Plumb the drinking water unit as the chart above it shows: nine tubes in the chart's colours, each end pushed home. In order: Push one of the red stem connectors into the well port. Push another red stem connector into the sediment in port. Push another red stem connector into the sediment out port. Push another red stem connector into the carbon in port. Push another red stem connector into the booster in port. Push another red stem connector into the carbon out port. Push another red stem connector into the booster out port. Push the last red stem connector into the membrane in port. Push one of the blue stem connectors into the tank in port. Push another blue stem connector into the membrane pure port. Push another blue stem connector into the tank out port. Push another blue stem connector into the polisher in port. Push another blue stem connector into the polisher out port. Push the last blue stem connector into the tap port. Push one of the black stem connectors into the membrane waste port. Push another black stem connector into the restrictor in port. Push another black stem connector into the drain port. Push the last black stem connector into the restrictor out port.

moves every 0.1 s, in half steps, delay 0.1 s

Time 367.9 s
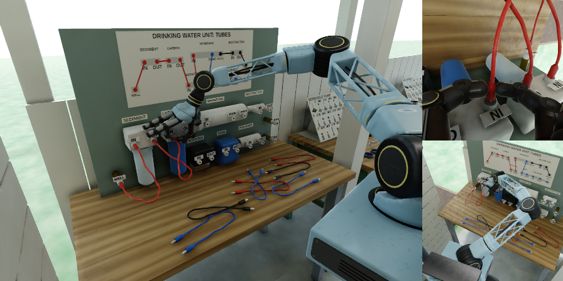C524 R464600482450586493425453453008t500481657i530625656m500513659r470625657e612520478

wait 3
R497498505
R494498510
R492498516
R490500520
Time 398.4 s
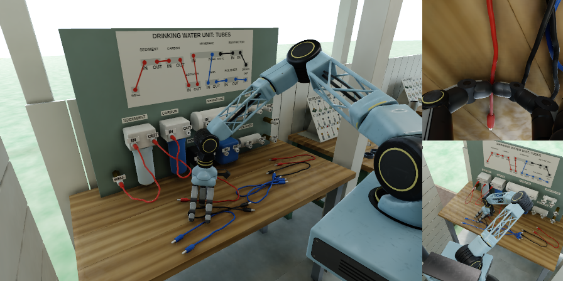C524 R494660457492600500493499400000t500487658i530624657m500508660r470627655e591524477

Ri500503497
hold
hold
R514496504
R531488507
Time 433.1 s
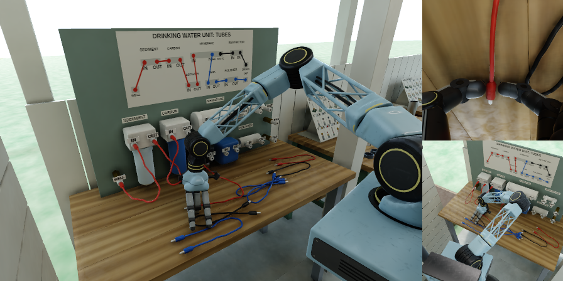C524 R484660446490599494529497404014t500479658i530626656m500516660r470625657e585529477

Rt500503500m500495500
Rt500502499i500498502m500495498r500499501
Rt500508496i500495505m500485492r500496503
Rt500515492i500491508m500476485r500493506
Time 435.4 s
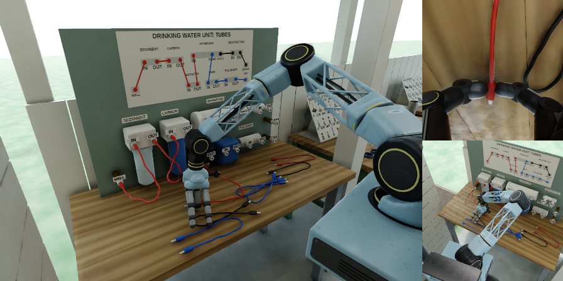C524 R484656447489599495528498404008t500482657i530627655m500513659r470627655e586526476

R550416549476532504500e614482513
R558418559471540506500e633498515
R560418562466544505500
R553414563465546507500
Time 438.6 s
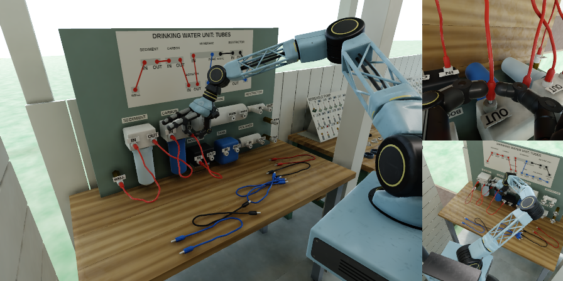C524 R482600492454587483426452453008t500482657i530626655m500513659r470627655e620507472

R497498505503502502500
R494498510507504504500
R492498514509506505500
R492500514
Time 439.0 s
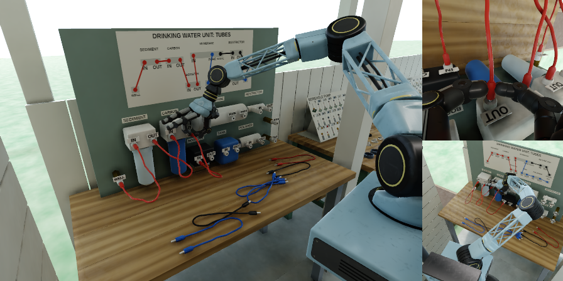C524 R481600493453587486426452453008t500482657i530626655m500513659r470627655e620506471

R492500516505502503500
R490500520505502503500
R491498518
hold
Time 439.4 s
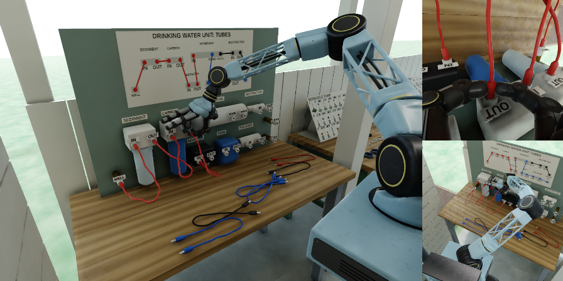C524 R480600495451586490426452453008t500481657i530626655m500512659r470627655e619505470

hold
R500498504
R503500499
R503500499
hold
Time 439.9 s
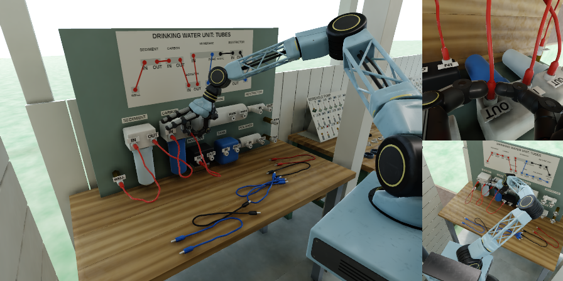C524 R480600495450586491426452453008t500482657i530626655m500513659r470627655e620504470

hold
R501498498t500508496m500486493
Rt500501500m500499500
Rt500499500m500499500
Rm500500499
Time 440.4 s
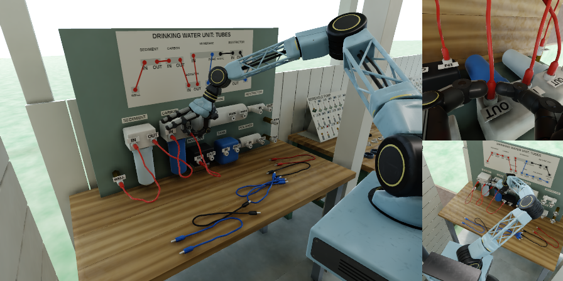C524 R480600495451586490426452453010t500481658i530626655m500514661r470627655e620504470

Rt500499499m500500499
Rt500499499
Rt500495499m500504499
Rt500492500i500499501m500510499r500499501
R500500500m500510500
Rt500497501m500506501r500498502
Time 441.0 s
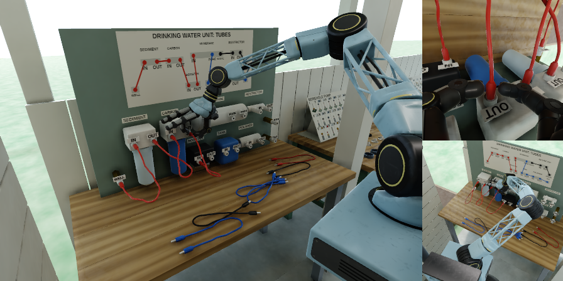C524 R480600494451586490426452453023t500474657i530626656m500521659r470626655e620504470

Rt500501501i500499501m500501501
hold
Rm500499500
hold
R502500501
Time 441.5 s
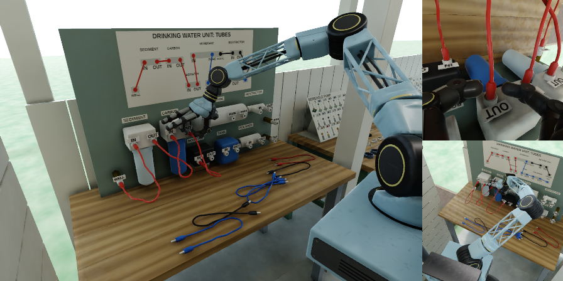C524 R480600494451586490426452453026t500474658i530625657m500524660r470625657e620504470

hold
hold
R519486488
R540474477500498500500
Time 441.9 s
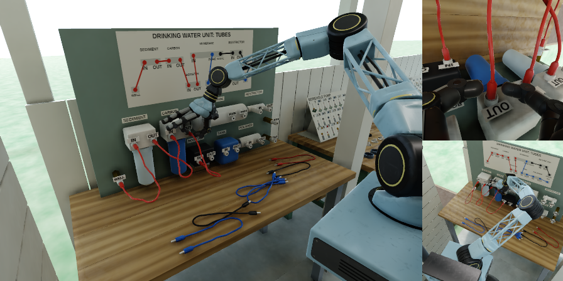C524 R481599494451586490426452453026t500474658i530625657m500524660r470625657e621503470

R570478481501490498500e565490490
R586498496501480494500e572514501
R594524519502472492500
R592538530503468490500
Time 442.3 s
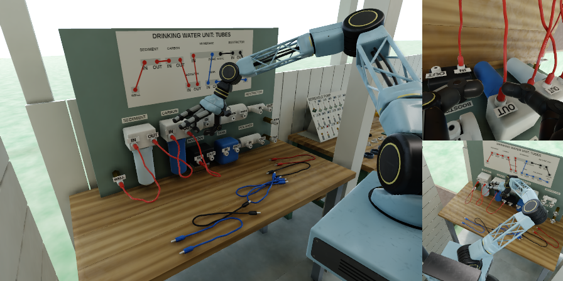C524 R497598493454588487431455444026t500474658i530625657m500524660r470625657e634504469

R591548539503466490500
R589552542506466490500
R591554543506466490500e541552518
R592552544508466491500
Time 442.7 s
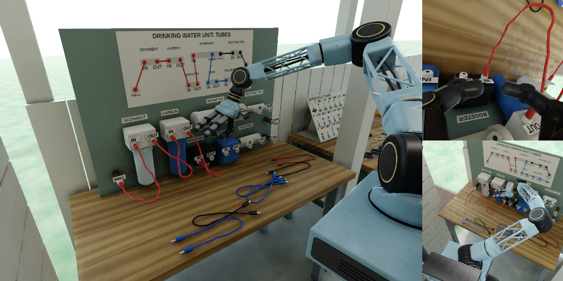C524 R513606500462591482442461429026t500474658i530625657m500524660r470625657e642511471

R595552544508466491500
R594550541508464491500
R593546540508464491500e535534505
R593548540510466492500e538534502
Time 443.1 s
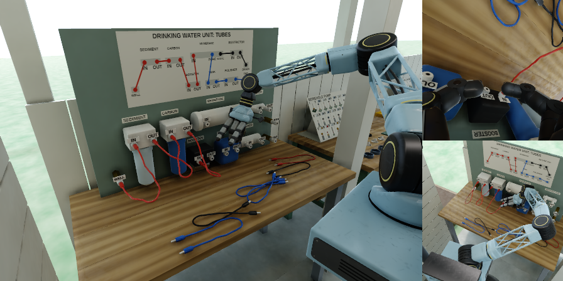C524 R532616508472594479460468414026t500474658i530625657m500524660r470625657e650519473

R597546540511466493500e540530499
R597544537511466493500
R597542537510466495500
R597542537510466495500
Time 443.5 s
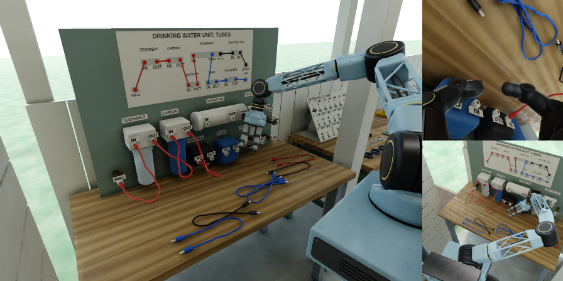C524 R552625516480596480480476405026t500474658i530625657m500524660r470625657e659526473

R599540537510464495500e544526489
R599538537512464496500e548526487
R599538534511466497500e549526485
R595538532511468497500e548520482
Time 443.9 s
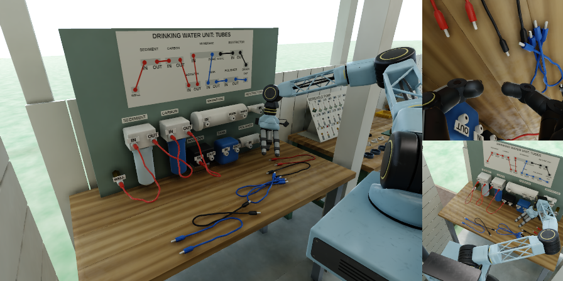C524 R574634525487598483508484402026t500474658i530625657m500524660r470625657e671532470

R587542530510472499500e542524485
R577542528508474498500e536524487
R556546520505482499500
R530544511505490499500
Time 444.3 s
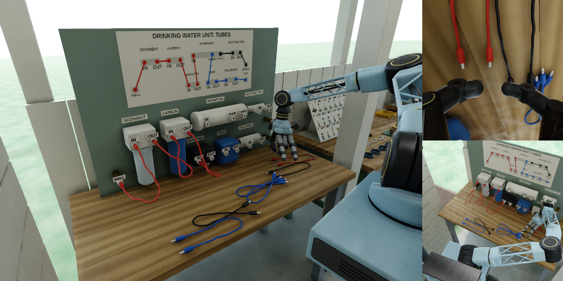C524 R589642530490599487524489404026t500474658i530625657m500524660r470625657e678536467

R514530504503496499500
hold
hold
hold
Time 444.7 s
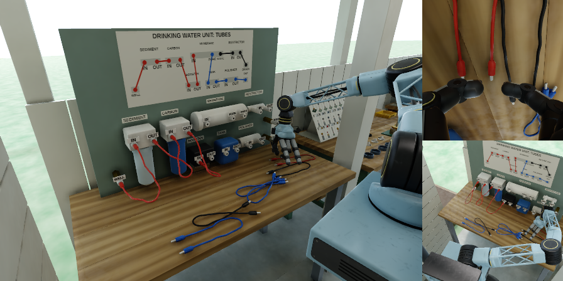C524 R592647531491599488527491404026t500474658i530625657m500524660r470625657e679539467

hold
R503510499504516500500
R504522498508530502500
R508528495511540502500e524494484
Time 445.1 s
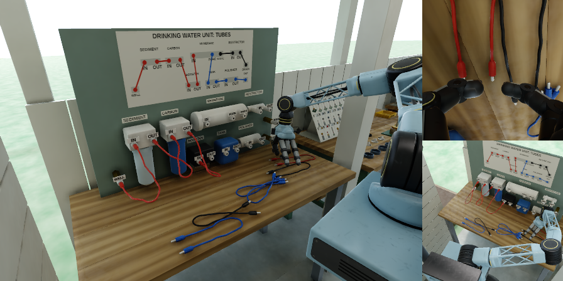C524 R592649531489599491517493402026t500474658i530625657m500524660r470625657e681538466

R509532496511542502500
R508536498509538501500
R507540497507528500500
R504540498505516499500
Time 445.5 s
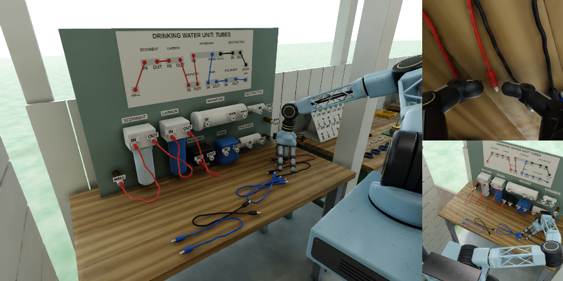C524 R594656530488599500492499400026t500474658i530625657m500524660r470625657e683537465

R501536498
R500522500e502518504
Re504512500
Rr500494505
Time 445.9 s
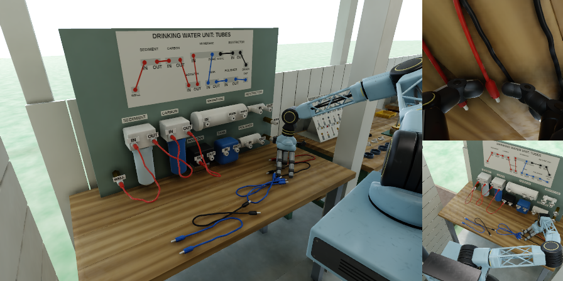C524 R594660530487599500489499401026t500474658i530625657m500524660r470629653e683539465

Rr500493506
hold
Rt500502500m500498501r500495505
Rt500505500m500495500r500496504
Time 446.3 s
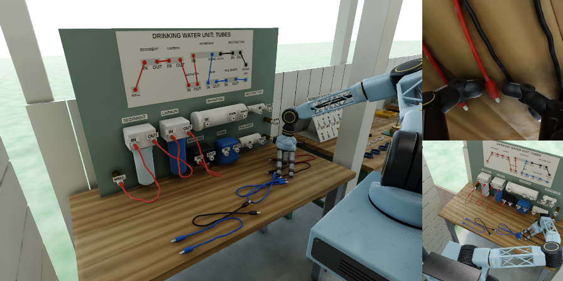C524 R594660530487599500489498401025t500475658i530625657m500523660r470628653e683540465

hold
Rt500504500m500495500r500496504
Rt500503500m500501500
Rt500503500m500501500
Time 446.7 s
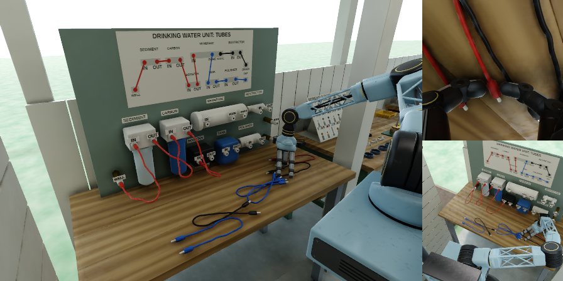C524 R594660530487599500489498401018t500479658i530625657m500521660r470629653e683540465

Rt500503500
Rt500503500
Rt500504500
Rt500500499m500497499
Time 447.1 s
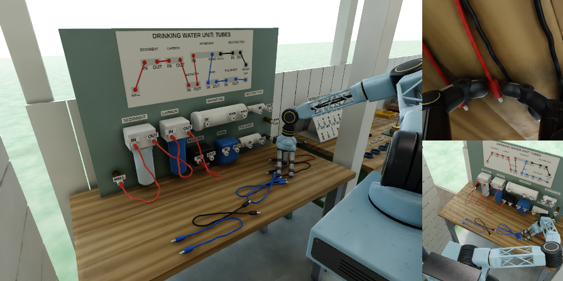C524 R594660530487599500489499401017t500482658i530625657m500522660r470629653e683540465

Rt500506495i500495505m500487494r500493507
Rt500512492i500493506m500478488
Rt500514491i500493506m500476486
Rt500514493i500492506m500478488r500491509
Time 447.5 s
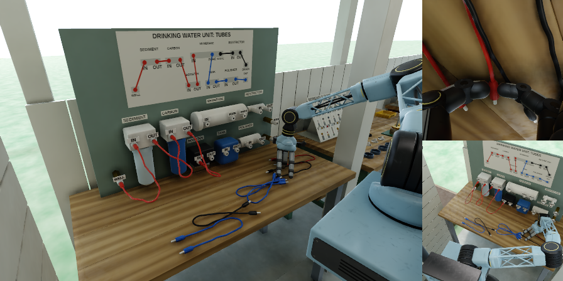C524 R594660530487599500489498401009t500484656i530621660m500517657r470629653e683540465

Rt500513493i500492506r500490509
Rt500514493m500477487
Rt500514492i500492506m500476486
Ri500503497r500499500
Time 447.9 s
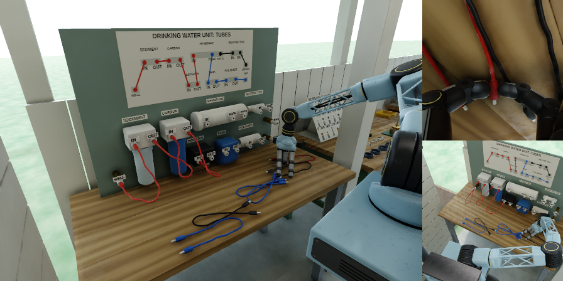C524 R594660530487599499489497401008t500485656i530618663m500517659r470627655e683541465

Rt500514492i500512489r500500499
Ri500513488
Rr500498502
Ri500502499r500496505
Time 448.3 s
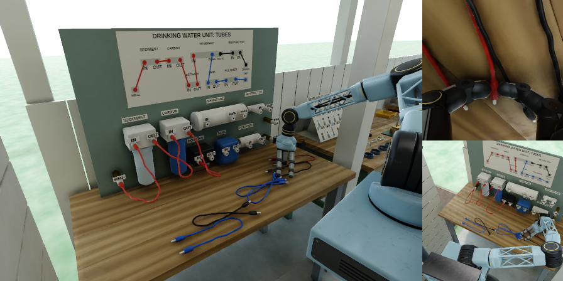C524 R594660530487599500489498401008t500486656i530629653m500517659r470627654e683540465

Ri500497503
hold
hold
hold
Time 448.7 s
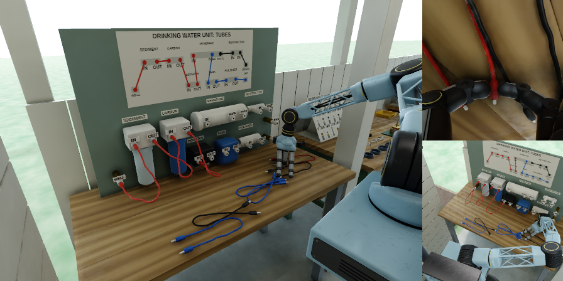C524 R594660530487599500489498401008t500486656i530625657m500517659r470629653e683540465

hold
R500480500
R496450495504498498500
R485422486501492498500i500504496r500499500e498454487
R472410473495486497500r500502498e492454490
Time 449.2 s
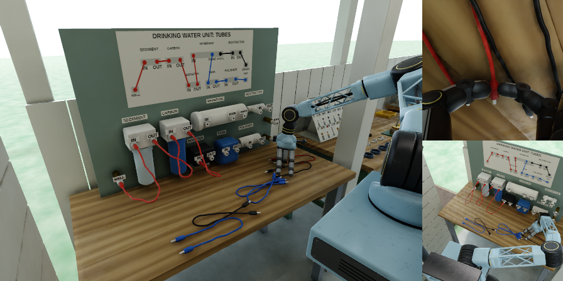C524 R593654530488599501490499400008t500486656i530623658m500517659r470624658e683534464

R462410466490480497500e484458495
R457410460489476498500e478458498
R452410455488474497500e474462501
R450410451486472496500e466462505
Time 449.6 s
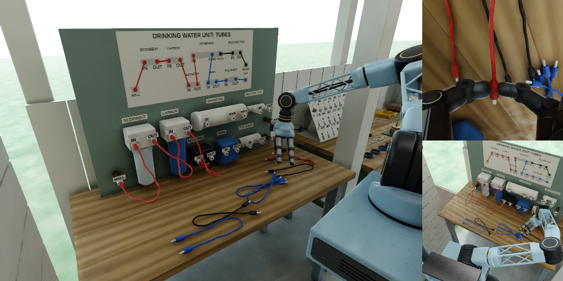C524 R586636522490599494504494400008t500486656i530624658m500517659r470626655e679525462

R445412448485472493500e460464508
R443412447487474494500e458462507
R440414445489484495500e457460505
R438416444e459454498
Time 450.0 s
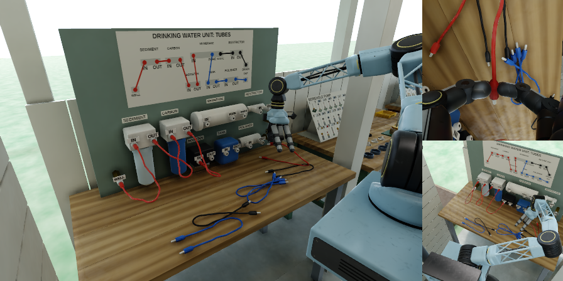C524 R576618512496599485522486403008t500486656i530624658m500517659r470626655e672517463

R432420442497508498500e463448492
R430424441500524500500e469442481
R430436441505544503500
R431446444511558505500
